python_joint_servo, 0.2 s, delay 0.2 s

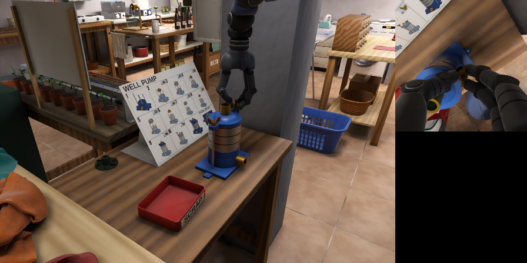R joints 26 135 -42 110 -68 34 -85, 328 -826 206, 0 0 -100, -100 7 0, 6, tips 0 -15 177, 15 14 178, -15 14 178. Torso joints 464. Base. Camera 682 -1 554, -23 -86 -46, -97 26 -1
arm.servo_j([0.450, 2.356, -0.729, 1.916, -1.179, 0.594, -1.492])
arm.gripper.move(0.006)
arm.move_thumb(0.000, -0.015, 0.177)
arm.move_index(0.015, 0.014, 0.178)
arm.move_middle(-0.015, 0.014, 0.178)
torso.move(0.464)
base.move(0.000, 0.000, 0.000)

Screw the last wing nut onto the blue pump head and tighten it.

arm.servo_j([0.453, 2.353, -0.734, 1.920, -1.177, 0.589, -1.489])
arm.gripper.move(0.000)
arm.move_thumb(0.000, -0.006, 0.173)
arm.move_index(0.015, 0.005, 0.175)
arm.move_middle(-0.015, 0.008, 0.176)
